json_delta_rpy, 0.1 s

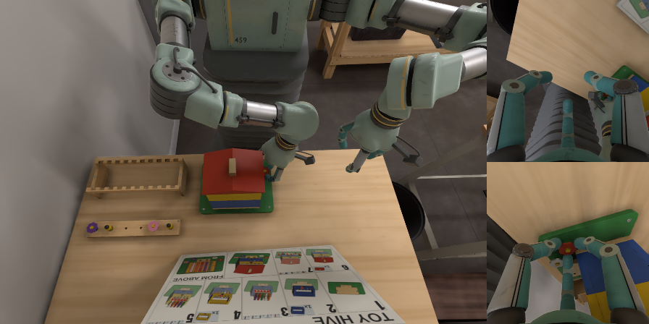R 417 51 38, 10 -28 -96, 75 -61 26, 25, tips 0 -20 146, 18 10 147, -18 10 147. L 436 262 189, 0 1 -100, 92 -40 0, 57, tips 0 37 147, 31 -18 146, -32 -18 147. Base. Camera 734 23 705, -46 -6 -89, -7 100 -3

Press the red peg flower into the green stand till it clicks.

{"right": {"position": {"x": -0.3, "y": -0.3, "z": 0.5}, "grip": 0.15}}
